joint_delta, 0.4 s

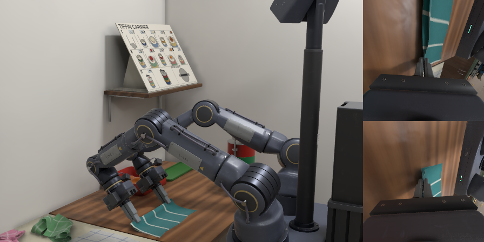R joints -20 73 -15 52 6 99 106, 482 -44 24, -64 1 -77, -77 1 64, 2. L joints -6 66 -4 58 -10 98 -78, 484 151 24, -65 1 -76, -76 1 65, 2. Torso joints 466. Base. Camera -327 1354 625, 46 -87 -18, -88 -47 1

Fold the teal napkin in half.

R500501500499500500500512 L500500500500500501500512 B500500500
